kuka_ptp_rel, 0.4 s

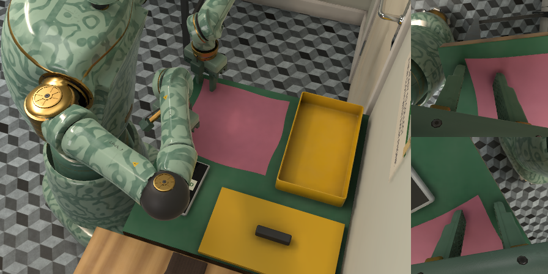R joints 109 30 -95 140 -126 104 10, 341 -92 13, 0 0 -100, -92 38 0, 38. L joints 121 32 -107 139 -117 91 -35, 362 111 13, 1 1 -100, 92 -39 1, 37. Torso joints 162. Camera 602 -764 1041, -15 55 -82, 97 26 0

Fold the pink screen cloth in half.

R: PTP_REL {A1 -0.07, A2 0.19, A3 0.17, A4 -0.13, A5 0.30, A6 -0.14, A7 -0.29}
R: GRIP(26.4)
L: PTP_REL {A1 0.02, A2 0.29, A3 0.02, A4 0.60, A5 -0.41, A6 -0.14, A7 0.44}
L: GRIP(27.1)
